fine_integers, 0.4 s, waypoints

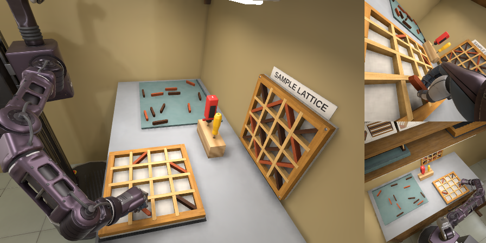R 237 -633 52, 31 -3 -95, 85 46 27, 8, tips 13 30 105, 19 51 105, 6 50 106, -9 35 48, -18 34 44. Base. Camera 191 -939 614, 40 69 -61, 88 -47 5
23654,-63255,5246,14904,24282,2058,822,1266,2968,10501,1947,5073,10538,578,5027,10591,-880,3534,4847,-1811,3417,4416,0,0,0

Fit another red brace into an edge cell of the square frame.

23754,-63423,4552,14775,24155,2216,0,1365,3768,10301,1941,4783,10448,501,4616,10382,-898,3552,4830,-1769,3417,4405,0,-8,-1
